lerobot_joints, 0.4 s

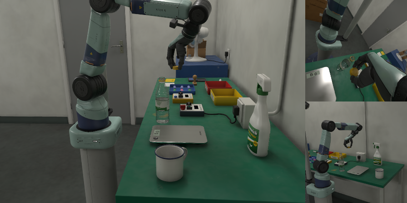R joints -70 18 7 81 21 110 -140, 66 394 275, 0 0 -100, -77 -64 0, 24, tips 15 27 124, 23 66 125, 6 67 125, -10 43 56, -22 42 51. Camera 1115 395 435, -95 -10 -29, -9 100 -3
{"j1.pos": -70.0, "j2.pos": 18.2, "j3.pos": 7.3, "j4.pos": 81.0, "j5.pos": 20.6, "j6.pos": 110.2, "j7.pos": -140.4, "grip.pos": 25, "thumb_x.pos": 15.1, "thumb_y.pos": 27.3, "thumb_z.pos": 124.0, "index_x.pos": 23.5, "index_y.pos": 66.4, "index_z.pos": 125.1, "middle_x.pos": 5.9, "middle_y.pos": 66.8, "middle_z.pos": 125.0, "ring_x.pos": -10.5, "ring_y.pos": 43.1, "ring_z.pos": 55.7, "little_x.pos": -22.1, "little_y.pos": 41.8, "little_z.pos": 51.0}

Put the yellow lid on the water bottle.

{"j1.pos": -87.2, "j2.pos": 15.5, "j3.pos": -2.4, "j4.pos": 85.7, "j5.pos": 15.7, "j6.pos": 113.0, "j7.pos": -155.0, "grip.pos": 10, "thumb_x.pos": 16.1, "thumb_y.pos": 40.2, "thumb_z.pos": 120.9, "index_x.pos": 22.5, "index_y.pos": 59.5, "index_z.pos": 123.4, "middle_x.pos": 5.9, "middle_y.pos": 60.8, "middle_z.pos": 123.0, "ring_x.pos": -10.7, "ring_y.pos": 43.4, "ring_z.pos": 55.6, "little_x.pos": -21.7, "little_y.pos": 41.8, "little_z.pos": 51.0}
